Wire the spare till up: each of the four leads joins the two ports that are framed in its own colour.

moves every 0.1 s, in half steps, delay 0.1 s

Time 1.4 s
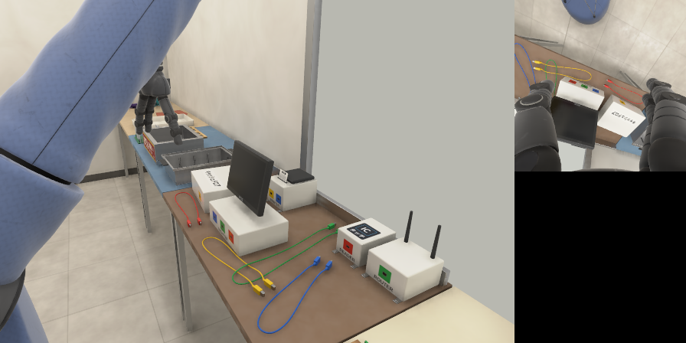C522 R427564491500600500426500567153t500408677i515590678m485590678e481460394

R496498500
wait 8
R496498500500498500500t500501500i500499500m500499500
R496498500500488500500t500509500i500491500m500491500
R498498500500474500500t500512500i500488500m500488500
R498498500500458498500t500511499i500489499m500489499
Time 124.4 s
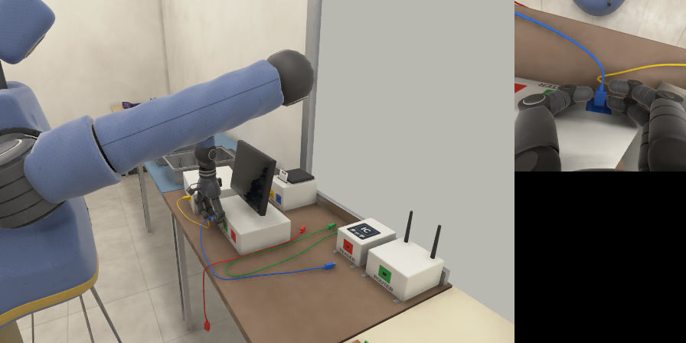C522 R458654520501600503443498582022t500477659i515521660m485522660e516519441

hold
hold
Rt500504500i500496500m500496500
Rt500505500i500495500m500495500
Ri500495500m500495500
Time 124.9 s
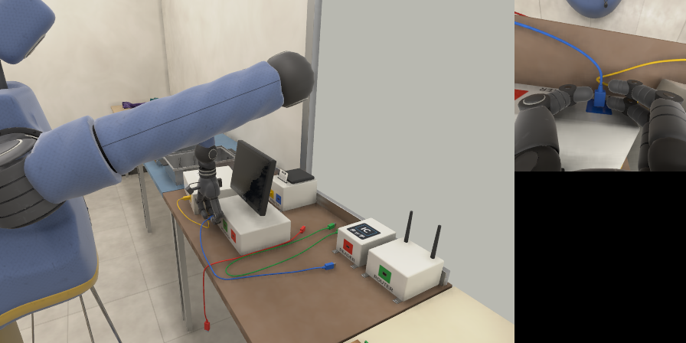C522 R457654520501600503447498585021t500478659i515521660m485521660e516520442

Rt500499500i500495500m500495500
Ri500495500m500500499
Ri500495500
Ri500495500m500501499
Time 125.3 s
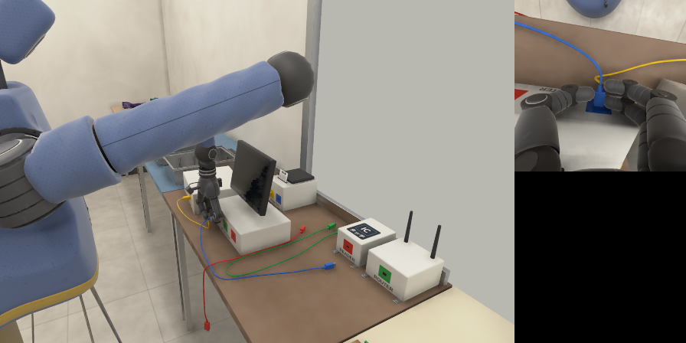C522 R457654520501600503447498585014t500479659i515514660m485517661e516520442

Ri500495500
Ri500499500
Rt500511495i500493496m500492497
Rt500520489i500486491m500484492
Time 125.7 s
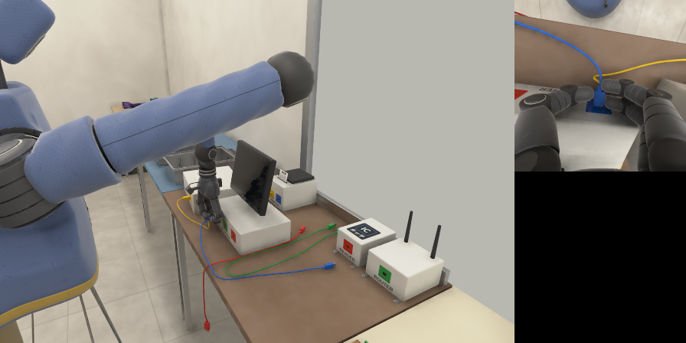C522 R457654520501600503447498585013t500479659i515510660m485518660e516520442

Rt500526483i500480487m500479488
Rt500525483i500480487m500479488
Ri500479487
Rt500525483
hold
Rm500478488
hold
R500498504
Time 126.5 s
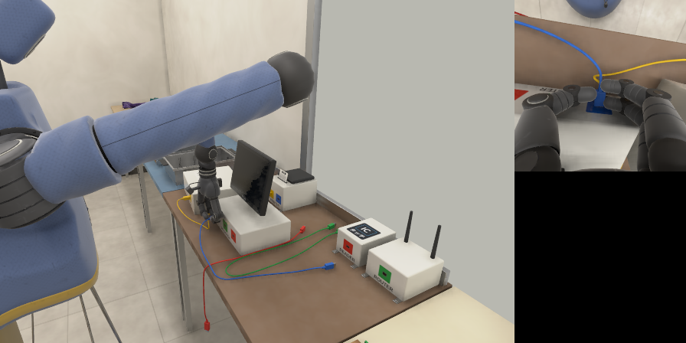C522 R457654520501600503447498585008t500483658i515509660m485516660e516520442

R504498504
R508496506
R512496509
R514496509
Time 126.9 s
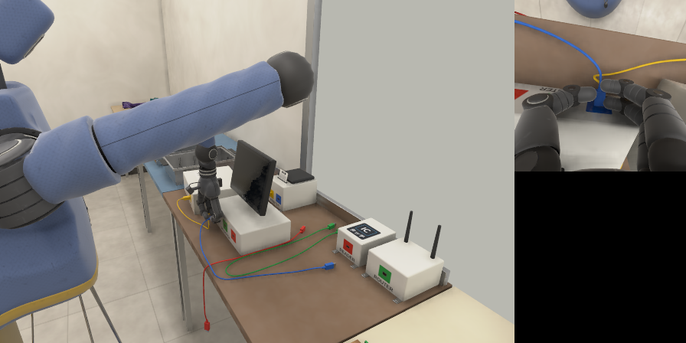C522 R457654520500600502447498585008t500483658i515509659m485516660e516520441

hold
hold
hold
R508498504
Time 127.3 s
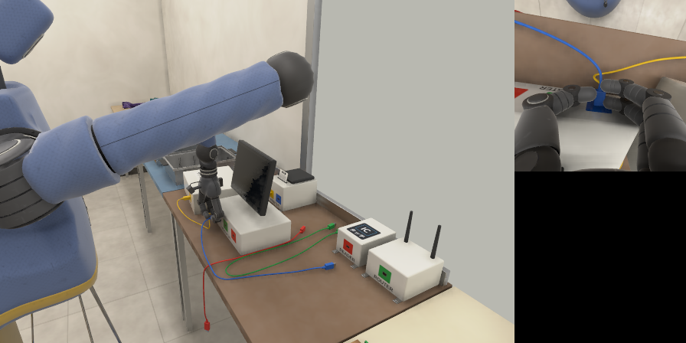C522 R458654521500600503447498585008t500483658i515510659m485516660e516520441

hold
hold
hold
hold
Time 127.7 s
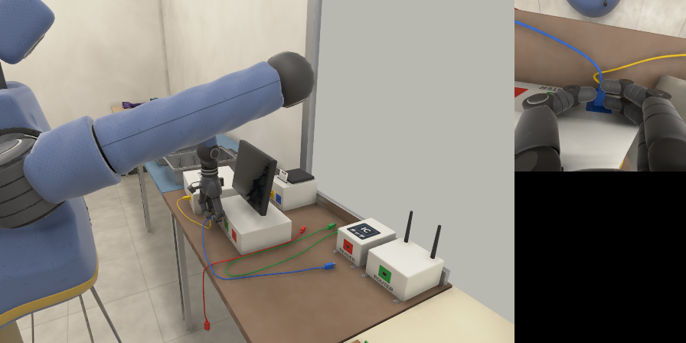C522 R459654521501600503447498585008t500483658i515510659m485516660e516520441

hold
hold
hold
hold
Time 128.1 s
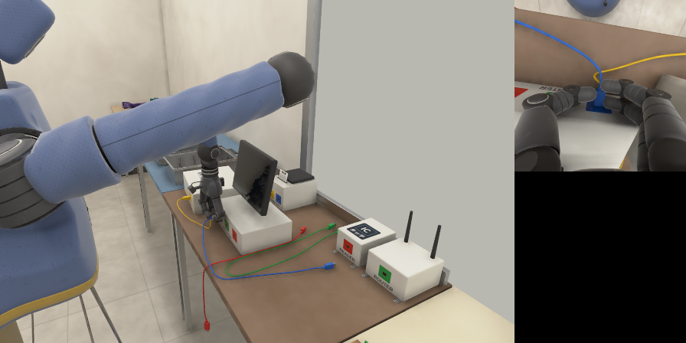C522 R459654521501600503447498585008t500483658i515509660m485516660e516520441

hold
R496498502
R494500502
R492500502
R490498499t500526482i500478486m500478487
hold
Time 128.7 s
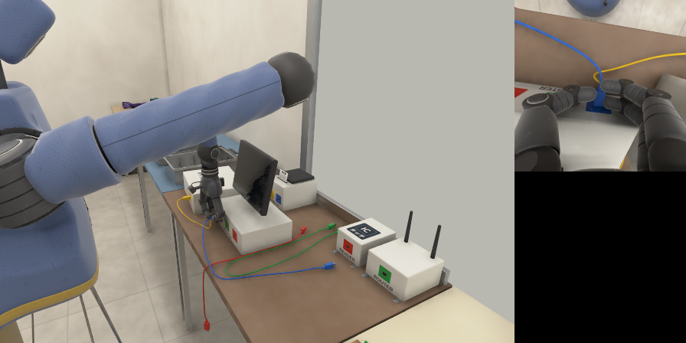C522 R459654521501600503448498585008t500483658i515509660m485516660e516520442

hold
hold
hold
hold
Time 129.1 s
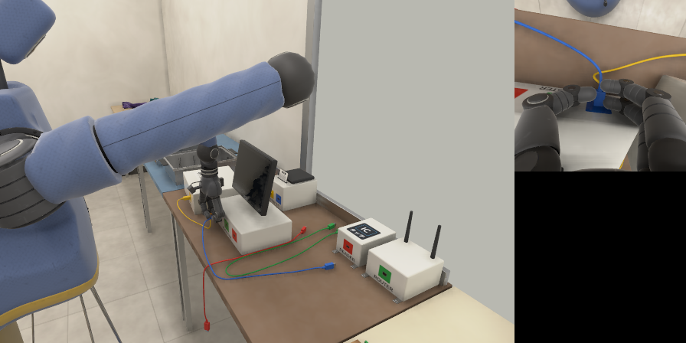C522 R459654521501600503448498585008t500483659i515509660m485516660e516520442

hold
hold
hold
Rt500522485i500482489m500482489
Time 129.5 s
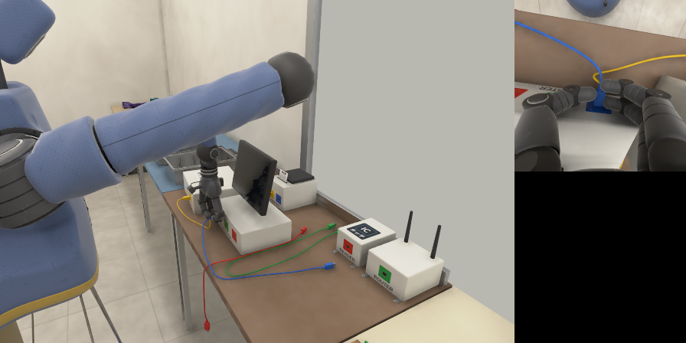C522 R458654521501600503447498585008t500483659i515509660m485516660e516520442

Rt500510493i500496495m500492495
Rt500498499i500509499m500503499
Rt500494500i500512500m500506500
Rt500494501i500513502m500505500
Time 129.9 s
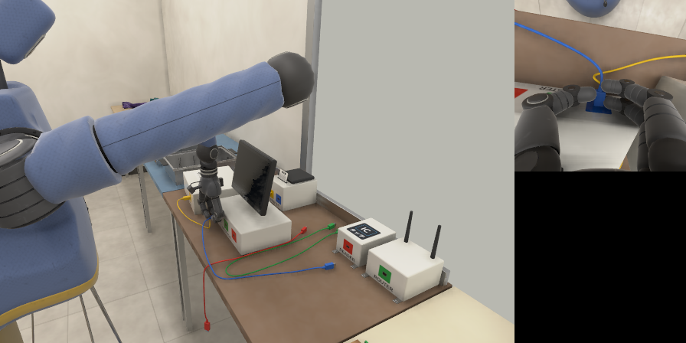C522 R458654521501600503447498585010t500482658i515511659m485517660e516520442

Rt500495501i500507502
Rt500499500i500502500
Ri500499500
hold
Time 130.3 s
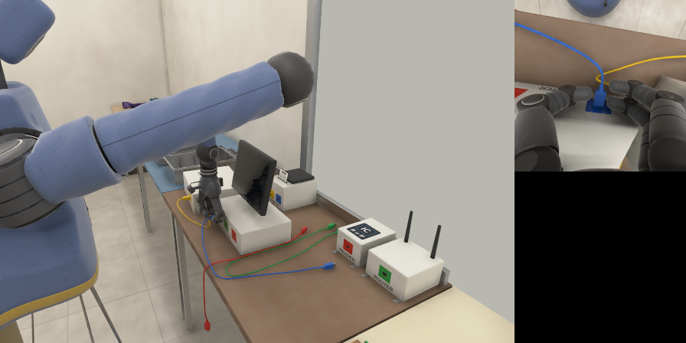C522 R458654521501600503447498585023t500477658i515522660m485522660e516520442

hold
R496486500t500502500i500499500m500498500
R494474500t500502499i500498499m500498499
R494466500t500507497i500494498m500494498e496476492
R494466498t500502499i500498499m500498499e494474494
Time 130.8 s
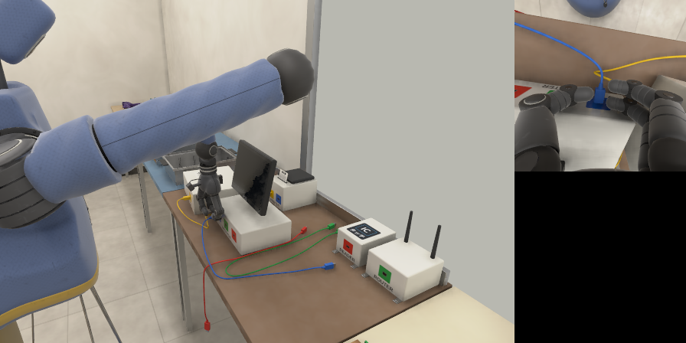C522 R458650521501600503447498585020t500479658i515520660m485520659e516518441

R496464500t500506498i500495498m500495498
R498464500t500497502i500502501m500502501
R500456498500498500500t500497502
R502446498i500503502
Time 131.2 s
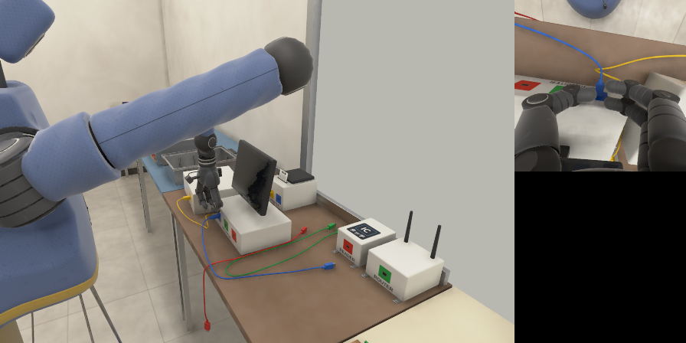C522 R457644521501600503447498585012t500483656i515517658m485517658e515513439

R508430500498496500500m500501501e491456474
R514418503498496500500e488448471
R524402505500496500500e486440461
R534390508500496500500e486438455
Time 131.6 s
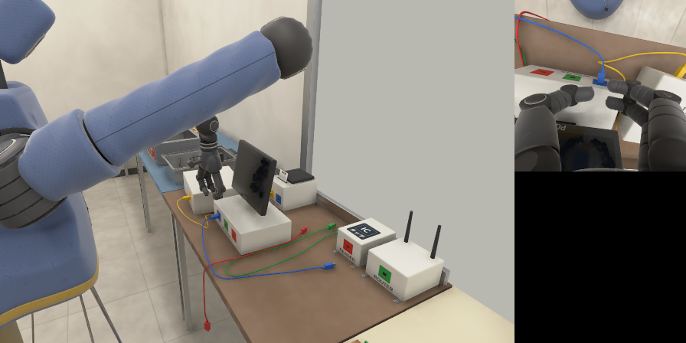C522 R460628521501600503445498583018t500479658i515519660m485520660e513503434

R542384508498496500500e484440453
R546384510498496500500e480442459
R551388513e478444463
R557390515498498500500e476448469
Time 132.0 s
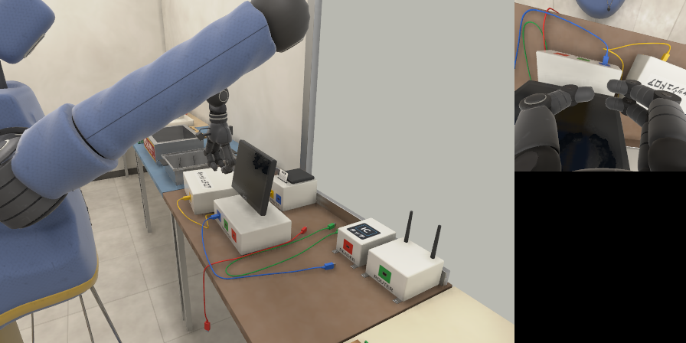C522 R470604523501600502442498582018t500479658i515519660m485520660e509490424

R565398519498498500500e475454479
R575408522e473454487
R587430527e470458500
R597456529498502498500e479476513
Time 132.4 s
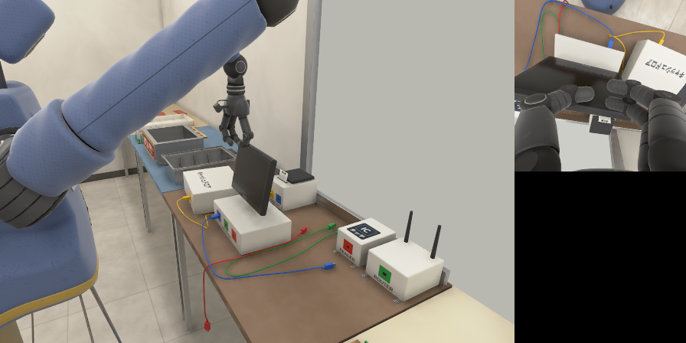C522 R485583527500600502441498581018t500479658i515519660m485520660e503479418

R600492533e495504526
R600526533498504498500e508526534
R593558529e520544537
R581580522500504498500e528554534
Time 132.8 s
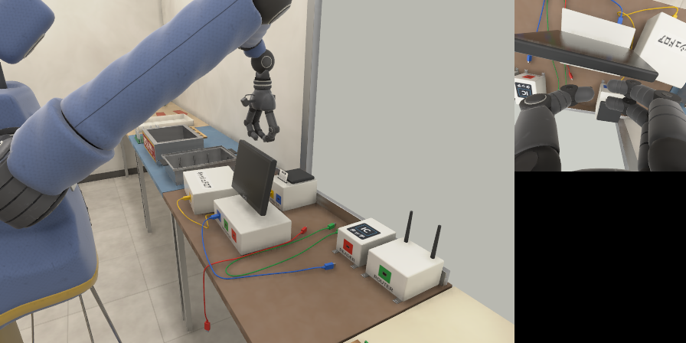C522 R507584533499600500443499582018t500479658i515519660m485520660e501477423

R567596518e532562530
R555608513500504498500e533570528
R538616508500506496500e535576526
R524622503500506496500e535578520
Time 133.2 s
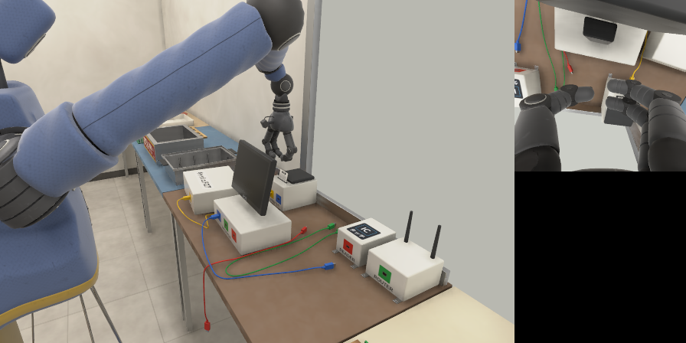C522 R522604537499600500445500584018t500479658i515519660m485520660e507489430

R508620498500508498500e535578514
R494618494500510498500e534576510
R486608493502510498500e528568507
R482596493502510500500e522560507
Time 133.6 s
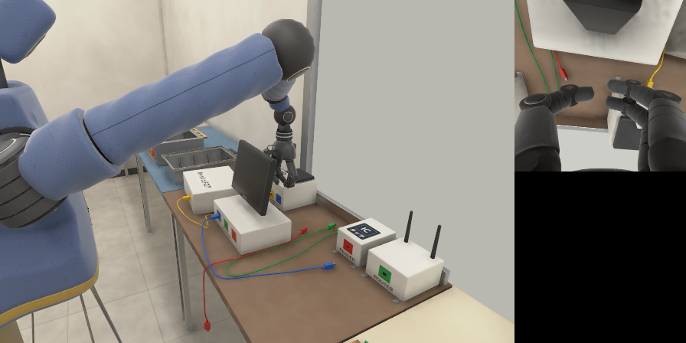C522 R524630536500600499450501587018t500479658i515519660m485520660e513504433

R486580497502508500500e520560509
R490570499500506498500e515554511
R492562500500504498500e511546511
R494556500500504500500e509542511
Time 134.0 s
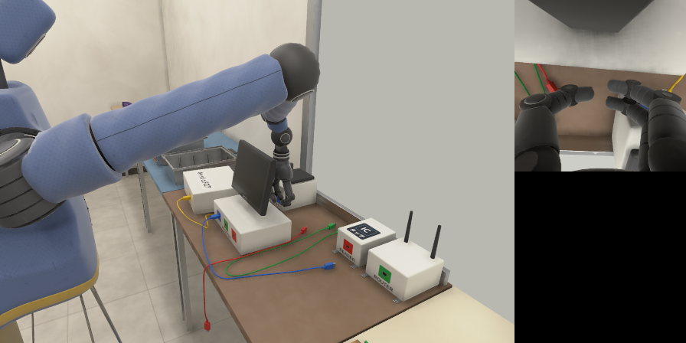C522 R522647536500600500455500589018t500479658i515519660m485520660e517515435

R498496502500500498500
hold
hold
hold
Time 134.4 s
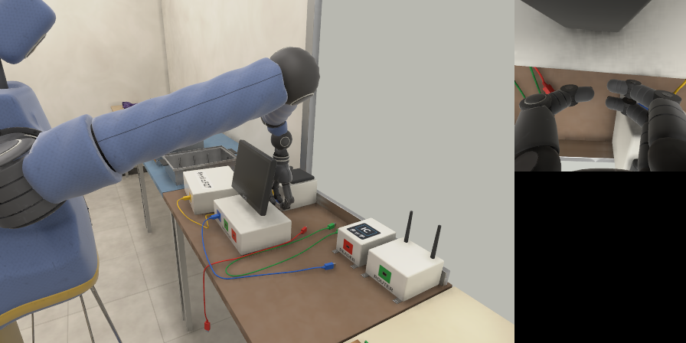C522 R521648536499600499455501589018t500479658i515519660m485520660e517517436

hold
R491498520
R482498539
R475500553502500500500
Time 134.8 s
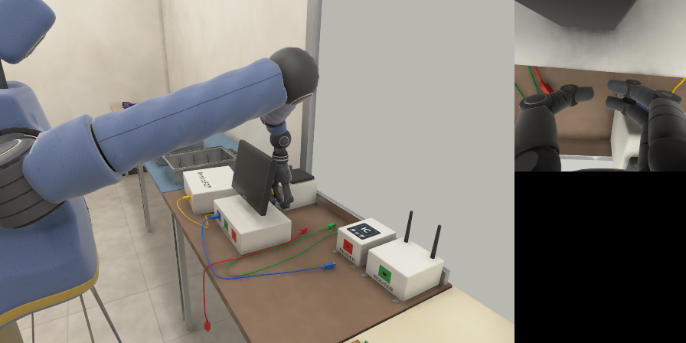C522 R520648538500600500455500589018t500479658i515519660m485520660e517517437

R473500553
R474504537
R475508519500502498500e491508524
R478506505
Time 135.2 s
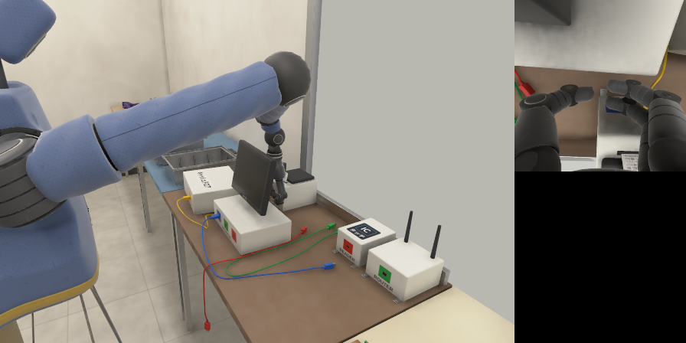C522 R516649547500600500456500590018t500479658i515519660m485520660e514520445

R478500497
R482498493
R484498493
R480500493500500502500
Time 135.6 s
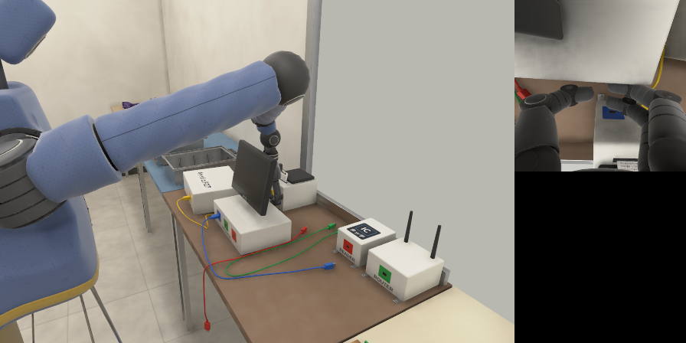C522 R513650547501600500457500590018t500479658i515520660m485520660e514520446

R474498491i500499500
R471498488
R471498488
R474498491i500497499
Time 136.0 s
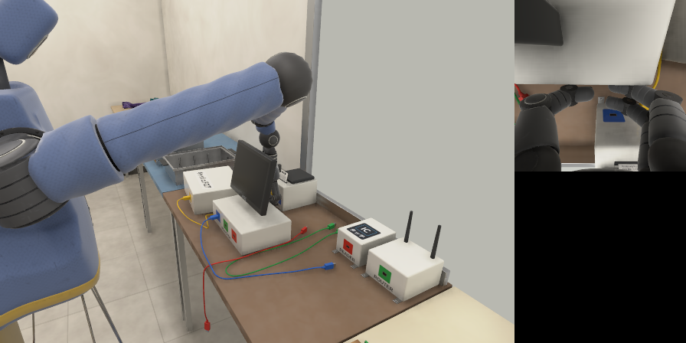C522 R511650546500600500459500591020t500479658i515522661m485520660e514520445

hold
Ri500495498
hold
Ri500494498
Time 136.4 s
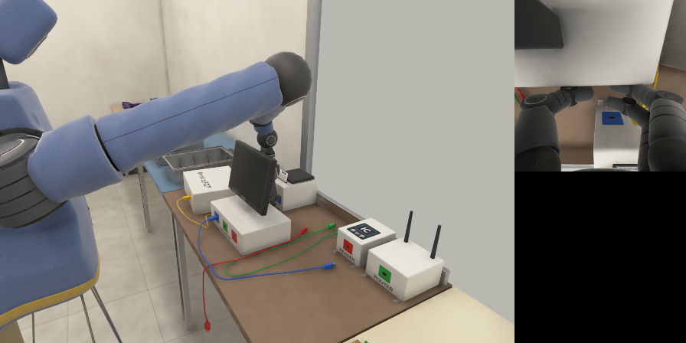C522 R509650546500600500459500591020t500479658i515523661m485520660e514520445

R490500495i500493497
hold
Ri500492497
Ri500492497
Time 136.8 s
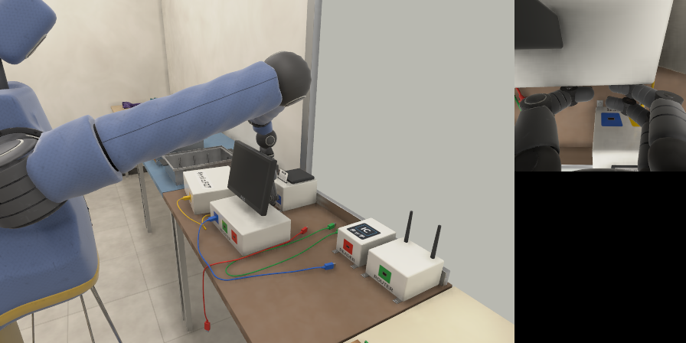C522 R508650545500600500458500591020t500479658i515522661m485520660e514520445

Ri500492497
Ri500492497
hold
hold
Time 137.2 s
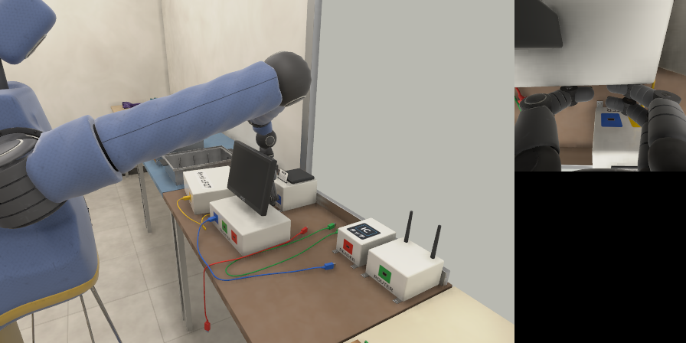C522 R508650545500600500457500591018t500479658i515519660m485520660e514520445

hold
hold
R506488502i500496498
R514478505i500497498
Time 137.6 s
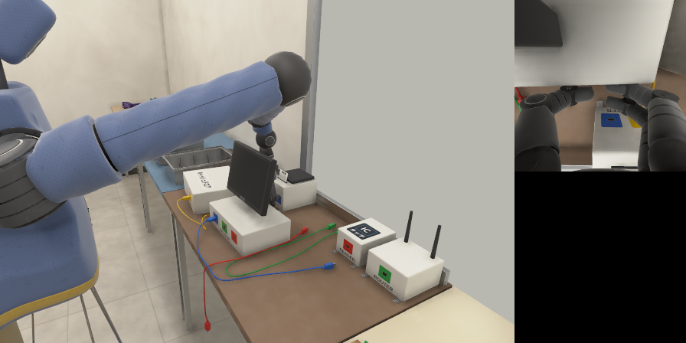C522 R508650545500600500457500590017t500479658i515516659m485520660e515520445

R514470507i500501500
R512468505i500504502
R516462501500498498500i500505502e494478496
R523458489500496498500e497472486
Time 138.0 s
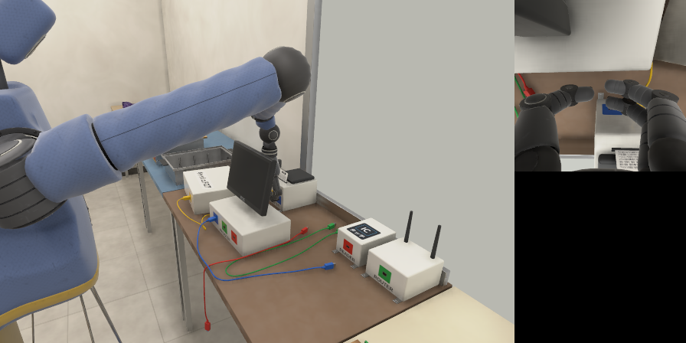C522 R512644546500600500456500590017t500479658i515517659m485520660e514517444

R534458464500494500500i500502501e508474462
R548464434500494500500e517476437
R561476409500496500500e524484417
R566490395e529496407
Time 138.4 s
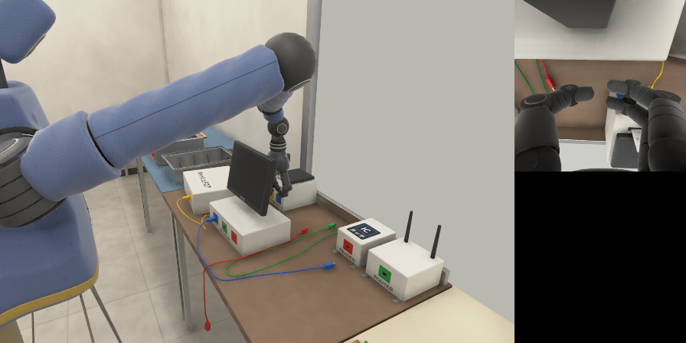C522 R521636536501600501453500588018t500479658i515519660m485520660e515510435

R566500389e529502401
R562508387498504500500e525504401
R554512383498506500500e521506401
R548512380498506500500e519510397
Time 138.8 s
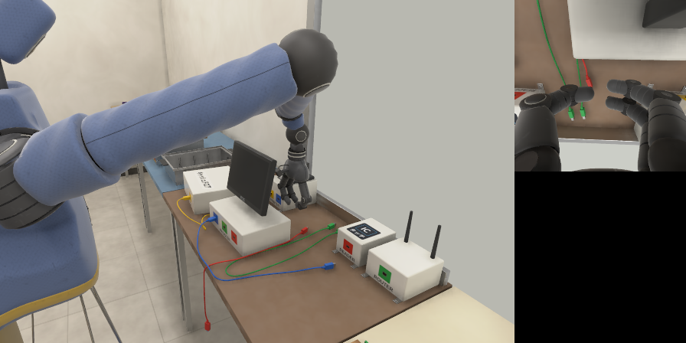C522 R535637512500600501454499589018t500479658i515519660m485520660e521509414

R541516378500506500500e516512393
R535518376500508500500e512516392
R527522373498508500500e508518392
R523528375498508500500e504522396
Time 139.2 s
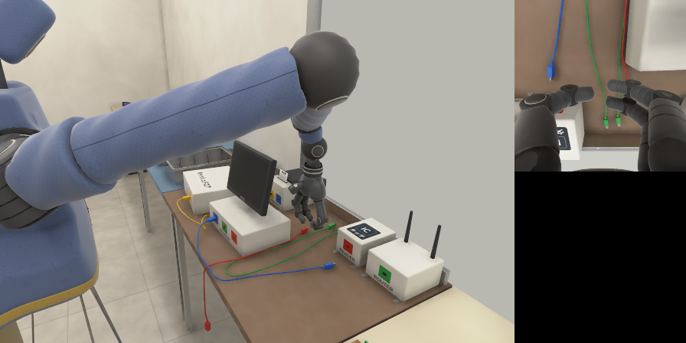C522 R544641486500600501459499591018t500479658i515519660m485520660e524511389

R520538381498508500500e501528402
R522546393498508500500
R520550431e511562443
R516550471e515566473
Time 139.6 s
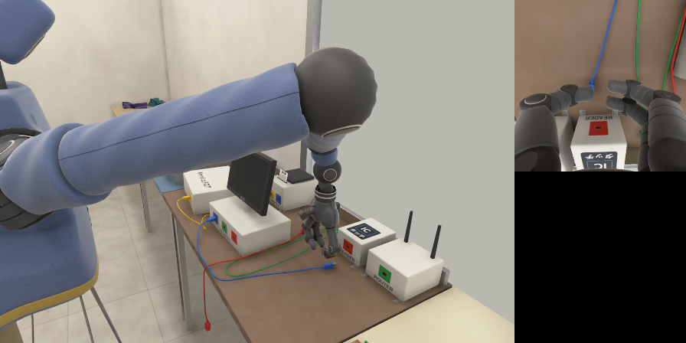C522 R549650462500600501464499593018t500479658i515519660m485520660e524516368

R508532494
hold
hold
hold
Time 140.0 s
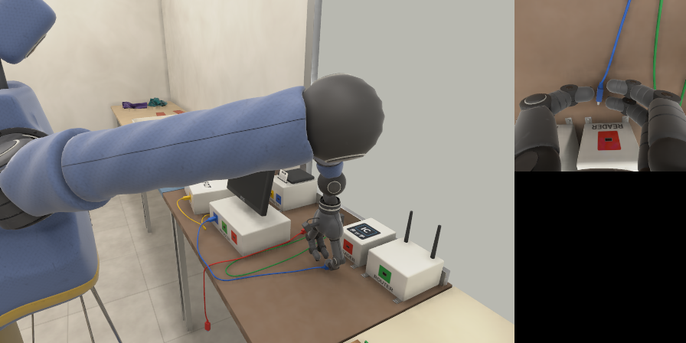C522 R551656460500600500464500593018t500479658i515519660m485520660e526524364

hold
hold
hold
hold
